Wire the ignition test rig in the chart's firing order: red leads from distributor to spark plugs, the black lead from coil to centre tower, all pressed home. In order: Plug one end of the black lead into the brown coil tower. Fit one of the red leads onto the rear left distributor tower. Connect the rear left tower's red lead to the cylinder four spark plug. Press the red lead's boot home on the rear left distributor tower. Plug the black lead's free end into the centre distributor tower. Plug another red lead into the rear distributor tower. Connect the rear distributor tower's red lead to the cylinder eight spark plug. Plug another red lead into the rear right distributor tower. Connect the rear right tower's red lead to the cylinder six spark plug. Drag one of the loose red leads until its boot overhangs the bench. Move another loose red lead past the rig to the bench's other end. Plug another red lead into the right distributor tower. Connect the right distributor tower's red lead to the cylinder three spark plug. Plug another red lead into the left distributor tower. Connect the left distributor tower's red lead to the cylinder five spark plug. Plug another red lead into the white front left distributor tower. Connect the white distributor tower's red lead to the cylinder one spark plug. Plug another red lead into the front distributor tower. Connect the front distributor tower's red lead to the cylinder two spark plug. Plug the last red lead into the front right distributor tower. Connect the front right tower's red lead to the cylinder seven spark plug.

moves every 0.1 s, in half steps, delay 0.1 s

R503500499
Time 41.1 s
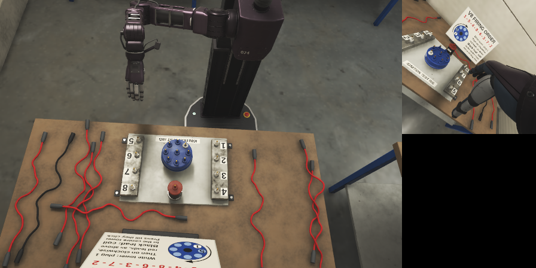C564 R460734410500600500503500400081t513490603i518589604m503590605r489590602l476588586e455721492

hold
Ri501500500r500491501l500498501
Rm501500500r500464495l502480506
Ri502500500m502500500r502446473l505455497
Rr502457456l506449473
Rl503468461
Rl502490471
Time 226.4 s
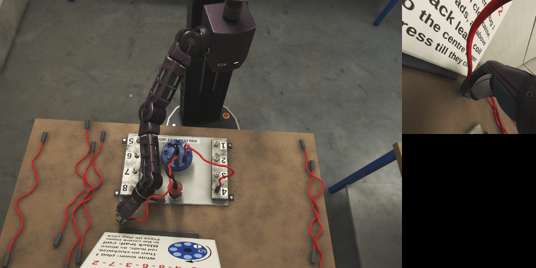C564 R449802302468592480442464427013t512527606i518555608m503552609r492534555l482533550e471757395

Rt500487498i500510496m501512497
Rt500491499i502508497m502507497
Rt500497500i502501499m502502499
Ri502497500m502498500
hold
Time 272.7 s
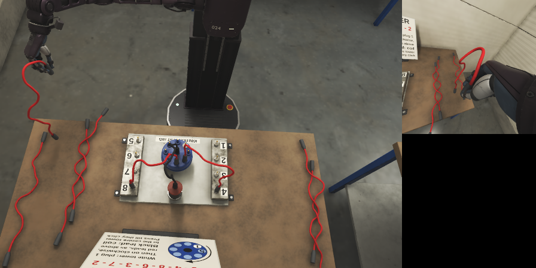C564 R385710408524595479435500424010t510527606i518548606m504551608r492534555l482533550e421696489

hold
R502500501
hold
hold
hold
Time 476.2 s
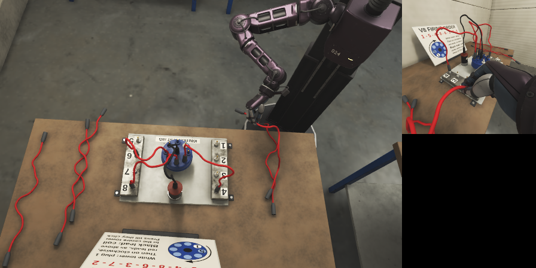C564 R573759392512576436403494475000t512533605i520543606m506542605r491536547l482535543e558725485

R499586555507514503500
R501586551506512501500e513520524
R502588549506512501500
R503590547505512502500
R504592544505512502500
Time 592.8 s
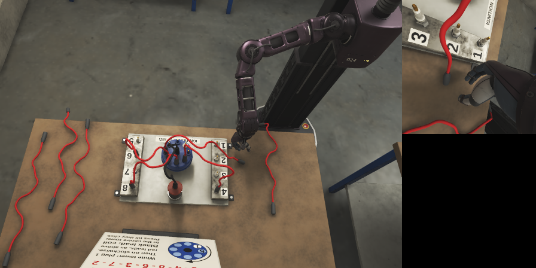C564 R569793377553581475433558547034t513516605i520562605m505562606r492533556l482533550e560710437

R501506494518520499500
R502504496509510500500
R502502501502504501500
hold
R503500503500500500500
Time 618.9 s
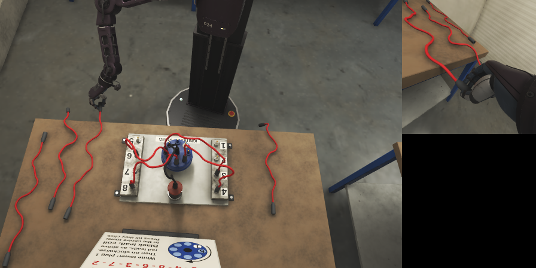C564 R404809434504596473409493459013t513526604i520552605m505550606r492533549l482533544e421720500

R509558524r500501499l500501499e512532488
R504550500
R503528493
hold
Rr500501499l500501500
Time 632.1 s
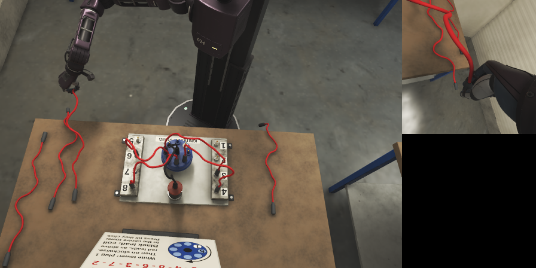C564 R382772428502598521419513443010t512526606i518548607m502549607r492533555l482533550e418706496

hold
hold
hold
hold
hold
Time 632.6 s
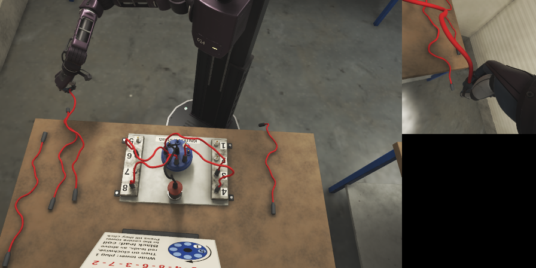C564 R382772428501598521418513444010t512526606i518548607m502549607r492533555l482533550e418706495

R502500501
hold
hold
hold
hold
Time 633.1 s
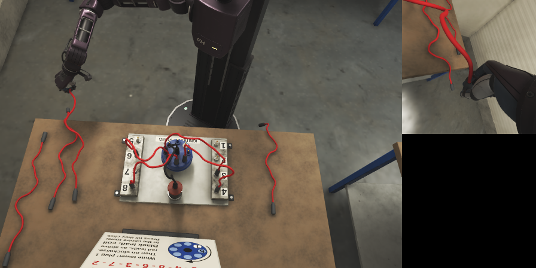C564 R382772428501598521418513444010t512526606i518548607m502549607r492533555l482533550e418706495

Re497488497
R503498499e495476491
Re495470491
R503498499e495472487
Re496472489
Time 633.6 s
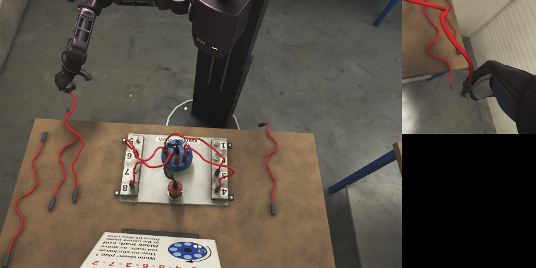C564 R382772428501598521418513444010t512526606i518548607m502549607r492533555l482533550e418702494

Re496472489
Re497472488
Re496470485
hold
hold
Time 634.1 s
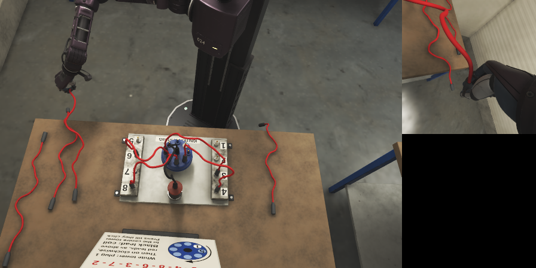C564 R382772428501598521418513444010t512526606i518548607m502549607r492533555l482533550e417694491

hold
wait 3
B497504500
B493511500
B489520500
B485527501
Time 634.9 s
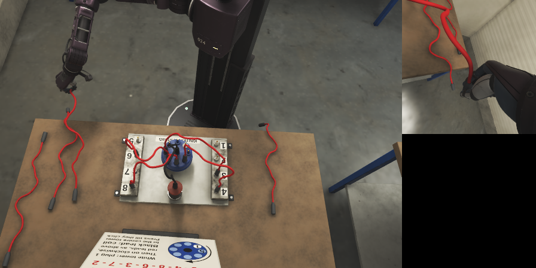C564 R384773428501598521418513444010t512526606i518548607m502549607r492533555l482533550e422694491

B480534501
B476540501
B473547500
B470552501
B468555501
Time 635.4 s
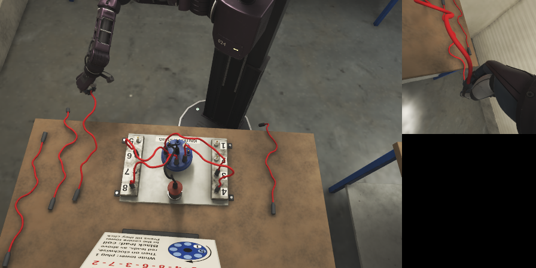C564 R405772428501598521419513443010t512526606i518548607m502549607r492533555l482533550e441694490

B466558501
B465561501
B464562501
B464562501
B464562501
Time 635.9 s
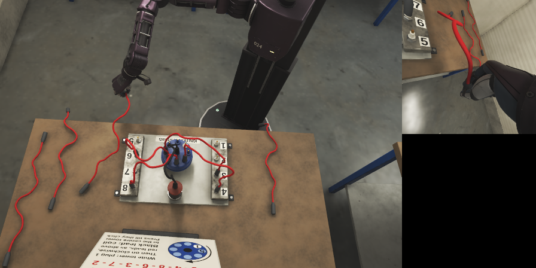C564 R446772427501598521419513443010t512526606i518548607m502549607r492533555l482533550e485694489

B466560501
B467557500
B470552500
B472548501
B475543501
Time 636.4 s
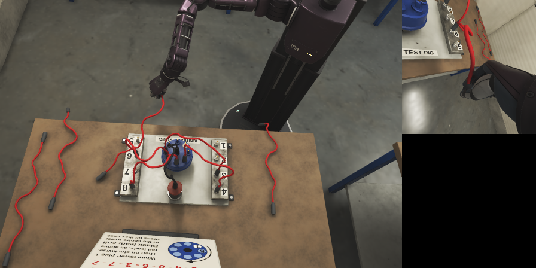C564 R478772427501598521419513443010t512526606i518548607m502549607r492533555l482533550e513694489

B478537501
B482530500
B487523500
B492515500
B496507500
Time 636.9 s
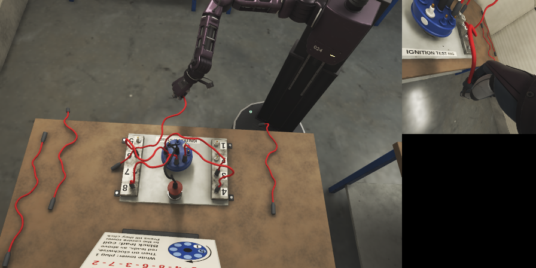C564 R500772427501598521419513443010t512526606i518548607m502549607r492533555l482533550e534694489

hold
hold
hold
hold
R507490475485500500500
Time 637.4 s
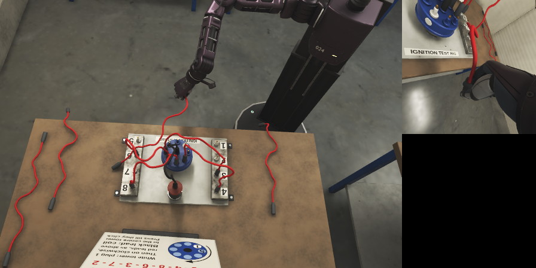C564 R501772427501598521419513443010t512526606i518548607m502549607r492533555l482533550e536694489

R508486453470502498500
R508486449463508499500
R506486452464516501500
R507488459466520502500
R508488458467520500500
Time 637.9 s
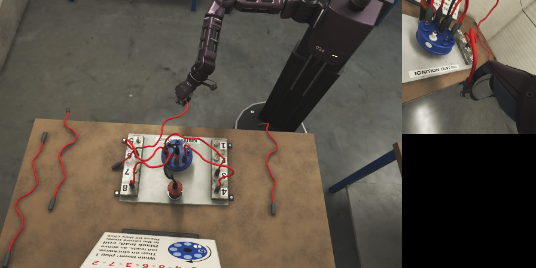C564 R502770417502600500416502446010t512526606i518548607m502549607r492533555l482533550e536696489

R507490459467522500500
R507490459469524501500
R507488459471528500500
R510488454474530499500
R511486448485532500500
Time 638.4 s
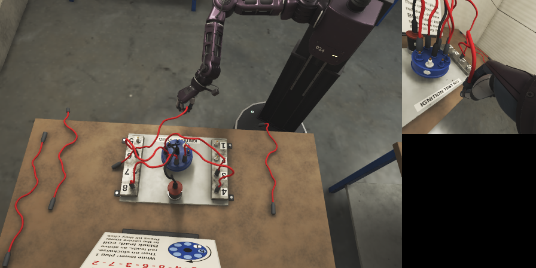C564 R504767406499596473407489465010t512526606i518548607m502549607r492533555l482533550e536699487

R509486441493536501500e503502425
R510484434499538502500
R511484432500540500500
R511486432500540500500
R511488437500536500500
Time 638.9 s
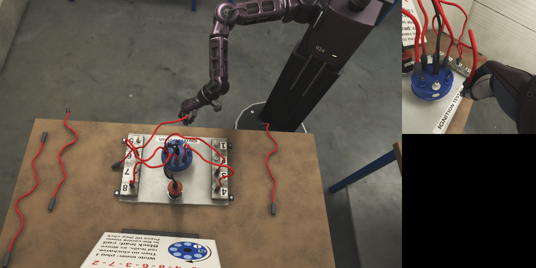C564 R505764390490594468401488496010t512526606i518548607m502549607r492533555l482533550e538700469

R508492458502524501500
R506494483
hold
hold
hold
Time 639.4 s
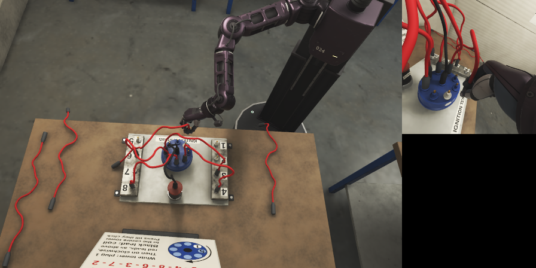C564 R506762382485594471402488514010t512526606i518548607m502549607r492533555l482533550e542702456

hold
hold
R504498500499500502500
R504496502
hold
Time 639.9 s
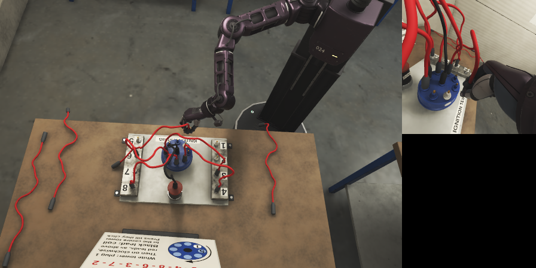C564 R506762381484594471402488514010t512526606i518548607m502549607r492533555l482533550e542702456

hold
hold
R509498460493508501500
R514500425488518503500
R515508414489518506500
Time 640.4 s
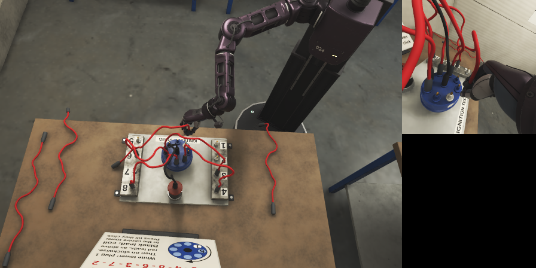C564 R507762377483593468402488517009t512527606i518547607m502549607r492533555l482533550e543702453

R512512431491512505500
R506510459
R502506486
R501502498
R500502500
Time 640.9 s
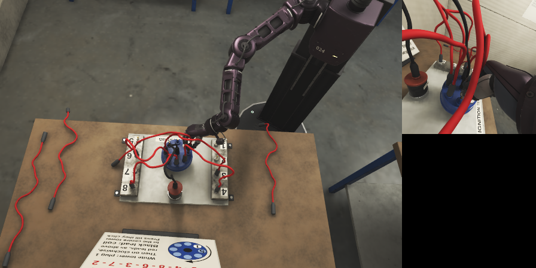C564 R508765365479591465404487525009t512527606i518547607m502549607r492533555l482533550e553708439

hold
hold
hold
hold
hold
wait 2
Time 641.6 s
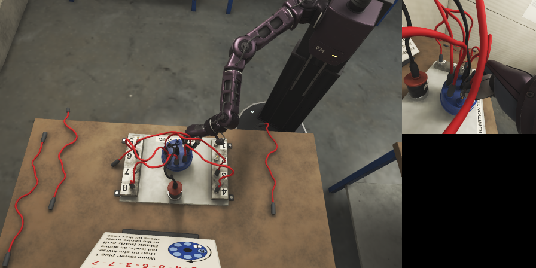C564 R508765365479591465404487525009t512527606i518547607m502549607r492533555l482533550e553708438

R503498503
hold
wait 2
R504508502
R504520502e507506490
R504524500
